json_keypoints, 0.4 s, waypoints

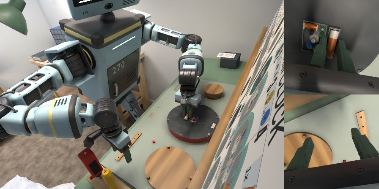R 356 -372 129, -1 0 -100, -99 15 1, 70. L 457 -8 60, 0 -7 -100, -100 3 0, 19. Base. Camera 722 -583 651, -56 60 -57, 80 58 -18
{"right": {"points": [356.5, -371.2, 249.2, 400.0, -378.6, 128.9, 311.2, -364.8, 129.5]}, "left": {"points": [457.1, 0.6, 179.7, 437.4, -6.9, 60.0, 476.5, -8.3, 60.0]}, "base": [0.0, 0.0, 0.000]}

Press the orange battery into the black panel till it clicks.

{"right": {"points": [356.6, -371.0, 248.8, 400.1, -378.4, 128.5, 311.3, -364.6, 129.2]}, "left": {"points": [457.2, 0.5, 193.7, 437.3, -6.2, 74.0, 476.3, -8.1, 74.0]}, "base": [0.0, -0.1, 0.000]}
